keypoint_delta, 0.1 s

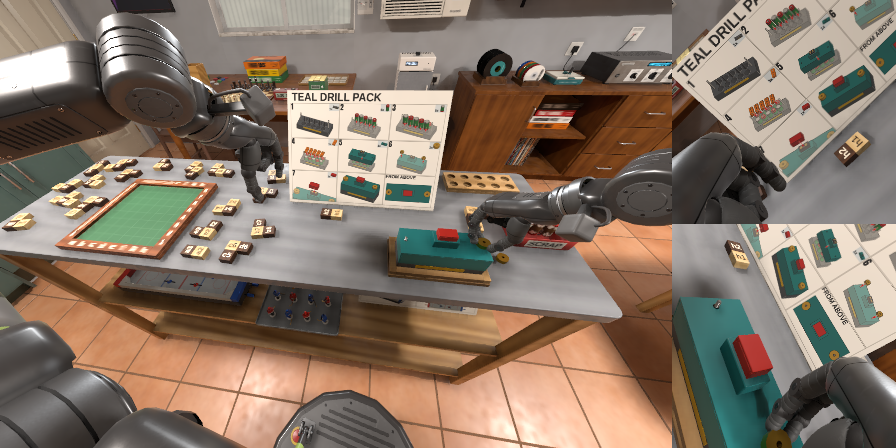R 285 362 283, -1 100 0, -52 0 85, 16, tips 15 31 124, 24 61 125, 6 62 126, -10 41 57, -22 41 52. L -135 248 346, 0 100 0, -31 0 -95, 39, tips 15 -9 124, 15 -83 125, 7 -43 74, -10 -40 66, -22 -39 60. Base. Head 18 40. Camera 419, -3 73 69, 100 4 0

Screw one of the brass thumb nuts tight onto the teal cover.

R499500500487500510517500491t501514496i498494498m500489496r500500500l500500499 L500500500498499496501499504t500500500i500501500m500500500r500500500l500500500 B500500500
